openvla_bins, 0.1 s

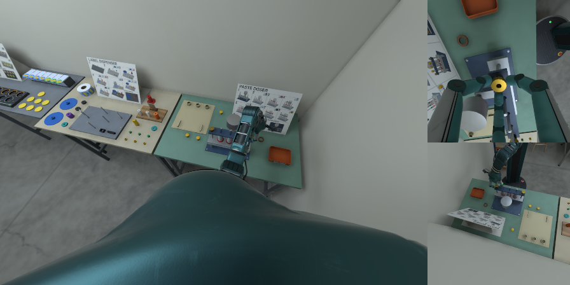R 216 -41 823, 0 49 87, -83 48 -28, 31, tips 0 -24 152, 20 12 152, -20 12 152. Base. Camera 902, 0 -49 -87

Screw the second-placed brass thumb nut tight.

128 128 128 128 118 109 57 128 128 128 128 129 128 127 128 128 128 128 128
